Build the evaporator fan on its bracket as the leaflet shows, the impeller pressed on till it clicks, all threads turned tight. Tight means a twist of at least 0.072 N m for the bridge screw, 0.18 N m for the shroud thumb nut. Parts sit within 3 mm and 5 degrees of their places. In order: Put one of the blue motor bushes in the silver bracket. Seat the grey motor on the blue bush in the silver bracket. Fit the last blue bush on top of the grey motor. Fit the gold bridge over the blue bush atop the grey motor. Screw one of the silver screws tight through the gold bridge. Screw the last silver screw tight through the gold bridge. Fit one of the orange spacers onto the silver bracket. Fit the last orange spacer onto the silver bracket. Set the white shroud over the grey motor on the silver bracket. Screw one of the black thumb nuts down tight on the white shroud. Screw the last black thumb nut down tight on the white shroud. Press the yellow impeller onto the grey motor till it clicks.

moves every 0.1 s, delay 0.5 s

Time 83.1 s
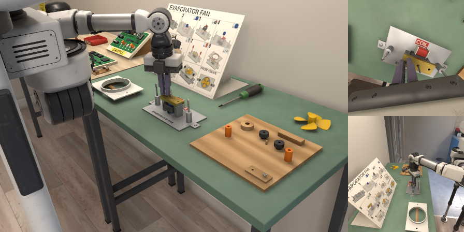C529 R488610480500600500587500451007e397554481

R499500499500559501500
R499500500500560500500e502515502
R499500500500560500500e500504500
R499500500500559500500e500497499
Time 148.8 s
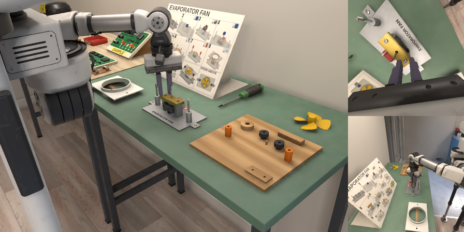C529 R488610480500600500402500480018e397555481

R499500500500523501500
R499500500500546500500
R499500500500558500500
R500500500500559500500
R500500500501560501500
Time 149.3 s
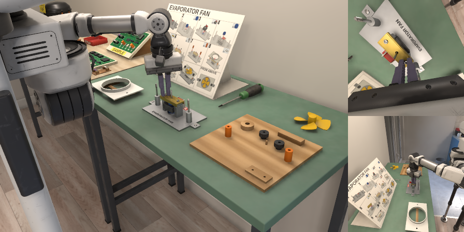C529 R488610480500600500402500481007e397555481

R500500500501556500500
R500500500500537500500
hold
hold
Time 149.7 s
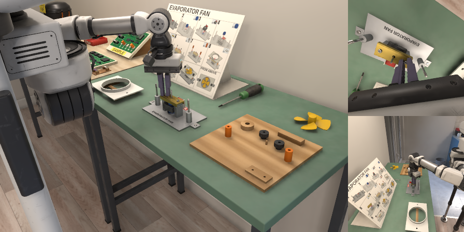C529 R488610480501600499408501540007e397560482

hold
R500500500500501500510
hold
hold
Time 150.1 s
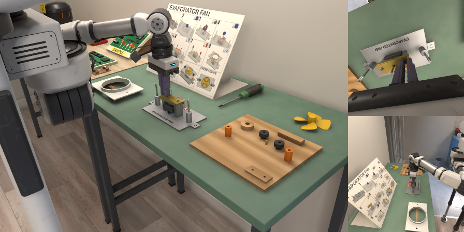C529 R488610480500600500450500586007e398563483

hold
R500497500
R500492500
R500485500
R500479500
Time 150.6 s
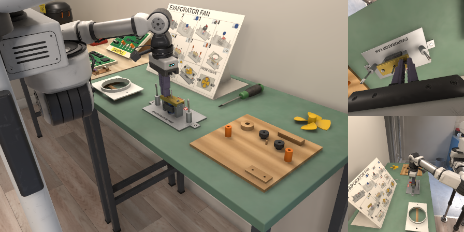C529 R488610480500600500451500587017e398563483

R502474498500497500500
R507471493500491500500
R516474485500483500515
R525484476500474500500
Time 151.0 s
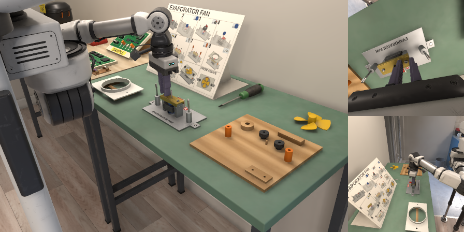C529 R488608480500600500451500587017e398562483

R531496471500467500500e530472506
R533504468500464500500e533474506
R534508467500464500500e536477506
R534511467500464499500e538479504
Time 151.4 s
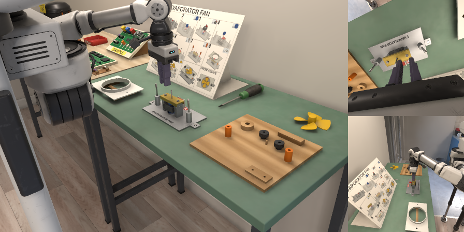C529 R489597478500600500444500583017e402554483

R534513468500464499500e541489506
R534513468499463499500e544499508
R535512468499463499500e548508509
R534513468500463500500e549508507
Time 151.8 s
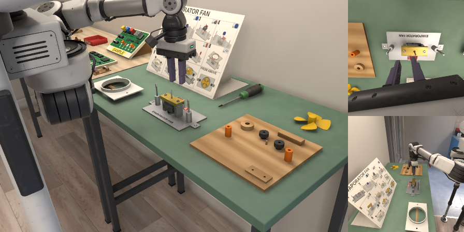C529 R501596466499600500413499549032e416544485

R533514467500464500500e549501501
R533515468500464499500e547497497
R528516473500469499500e541507498
R521517479500477499500e532515500
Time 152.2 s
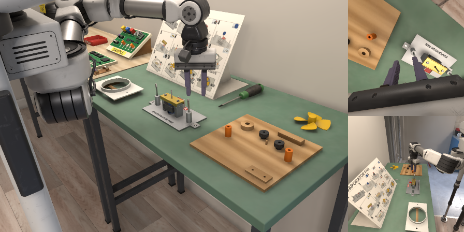C529 R515601452500600500400500500032e434542487

R513513488500486500500
R505506495
R501501499
R499500500499500499500
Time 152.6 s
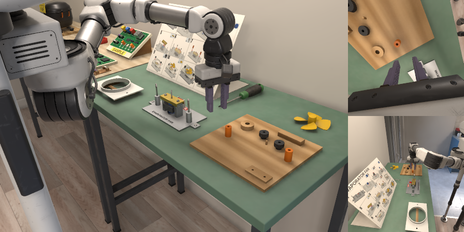C529 R528607438500600500412500452032e453543486

R500500500
hold
R500502500
R499507501
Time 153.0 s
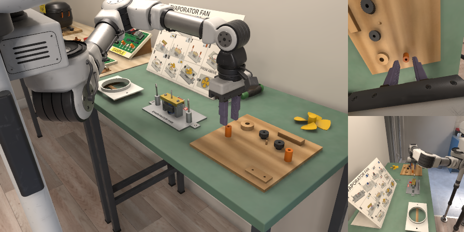C529 R532611434499600500422500438032e459545486

R499511502
R500515501
R500515500
R500512500
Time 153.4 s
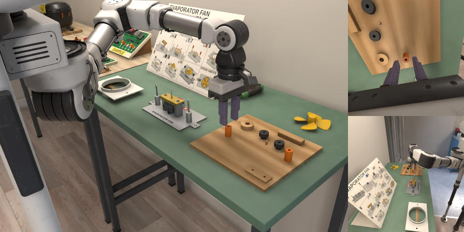C529 R532611434500600499422500438032e458546486

R500507501
R500503500
hold
hold
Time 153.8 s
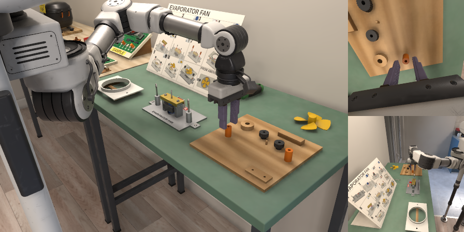C529 R532616434500600499422500438032e458548487

R500500500501500500480
hold
R500500500500500500500
hold
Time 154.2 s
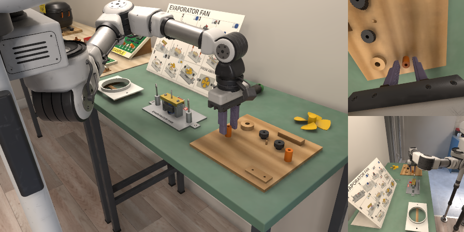C529 R532618434500600499422500438032e459549487

hold
hold
hold
hold
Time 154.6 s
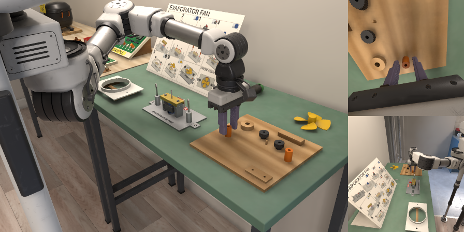C529 R532618434500600500422500438027e459549487

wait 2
R500495500
R500488501
R498476502
R495465505
R488459513
R479460521
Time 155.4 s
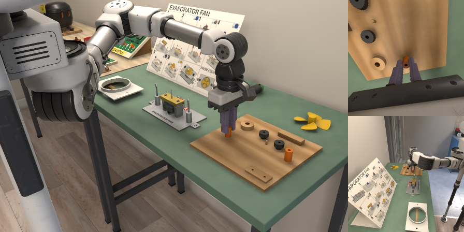C529 R532618434500600500422500438016e459549487

R471470529
R465480534
R463489537
R461495538
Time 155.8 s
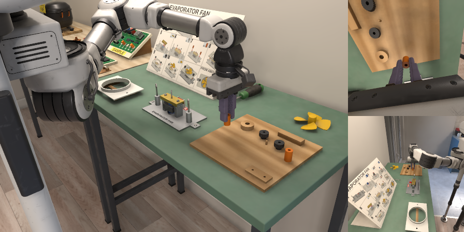C529 R529605436500600500422500438016e454543486

R461498538
R461498538
R461499538
R461499538
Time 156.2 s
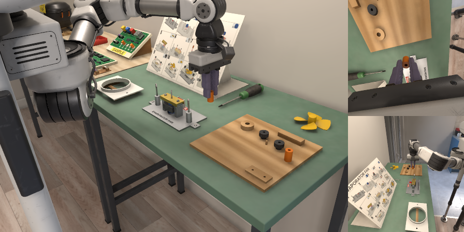C529 R517596450501600500422500438016e434542487

R462499538
R462499538
R463501536
R466504533e471502484
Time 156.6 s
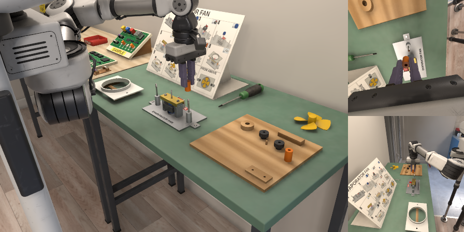C529 R502595466500600500422500438016e414547486

R475509524e479493485
R485511515e487494490
R493508507
hold
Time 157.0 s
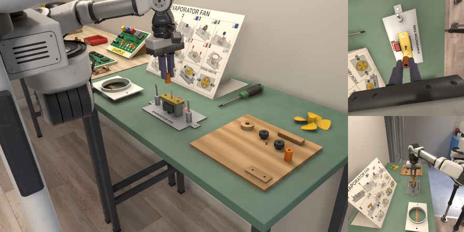C529 R487595482501600500422500438016e397552481

hold
hold
R501501500
R501503500
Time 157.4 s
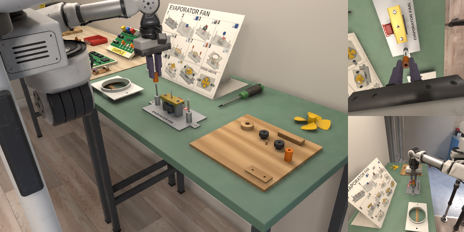C529 R480598490500600500422500438016e391551477

R501505499
R501506499
R501506500
R500506500
R500506500
R500506500
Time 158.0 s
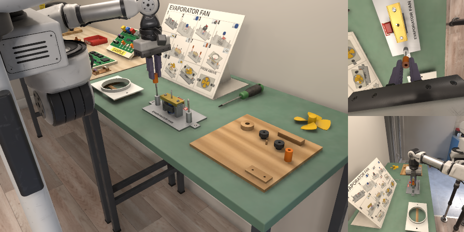C529 R480599490500600500422500438016e391551477

R501506500
R500506500
R500505500
R500505500
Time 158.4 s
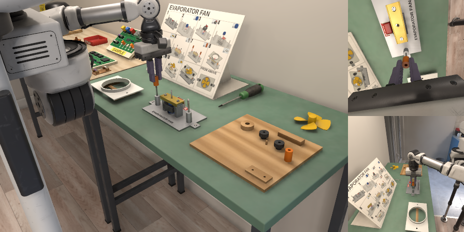C529 R480601490500600500422500438016e391553477

R500506500
R500506500
R500506500
R500506500
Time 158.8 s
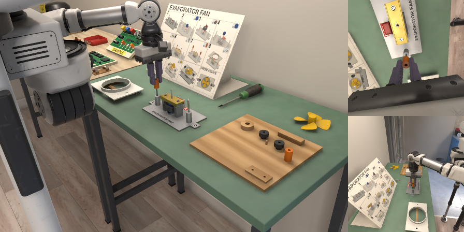C529 R480604490500600500422500438016e391554477

R500506500
R500505500
R500505500
R500506500
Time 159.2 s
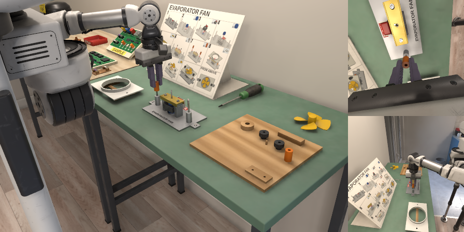C529 R480606490500600500422500438016e391555478

R500506500
R500506500
R500505500
hold
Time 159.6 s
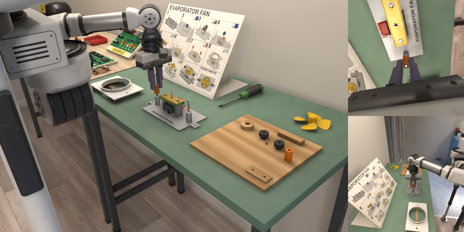C529 R480608490500600500422500438016e391556478

R500500500
hold
hold
hold
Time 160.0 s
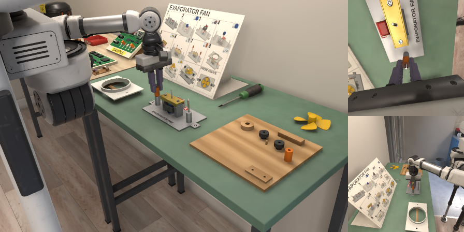C529 R480611490500600500422500438016e391557478

hold
hold
R500500500500500500511
hold
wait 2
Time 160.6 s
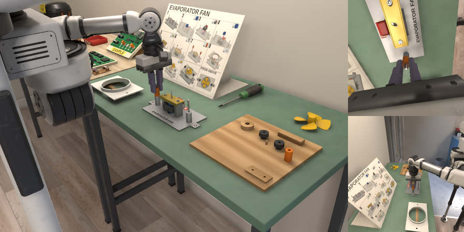C529 R480611490500600500422500438016e391557478

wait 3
R500494499
R500484499500500500505
R504474497
R510469492
R520473482
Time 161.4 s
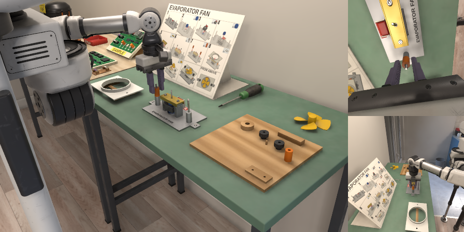C529 R480611490500600500422500438027e391557478

R530481472
R537491465
R540499462
R541504461
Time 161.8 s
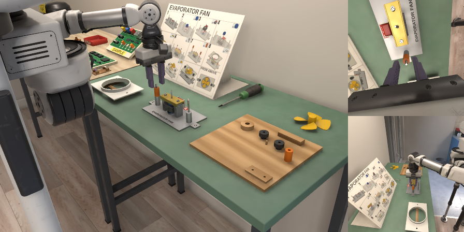C529 R482602488500600500422500438032e392552478

R541506461
R541506462
R540506462
R541505462
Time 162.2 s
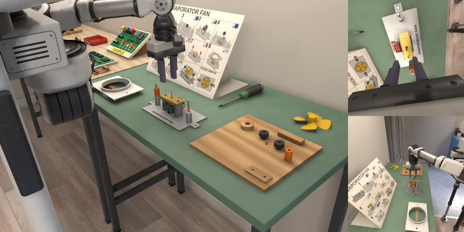C529 R495597475500600500422500438032e405546482

R541506462
R541506462e557505504
R540506462e558511502
R540506461e557510498
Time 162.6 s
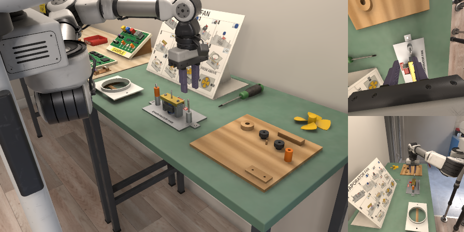C529 R511599458500600500422500438032e425542487

R540506461
R540506462
R540506462
R540507462
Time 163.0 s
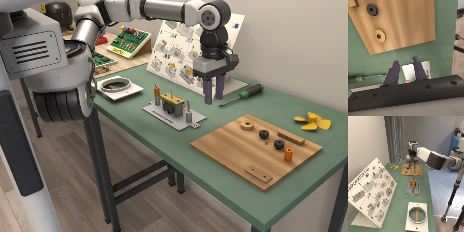C529 R527602442500600500422500438032e448543487

R541506462
R540508463
R538509464
R530511470
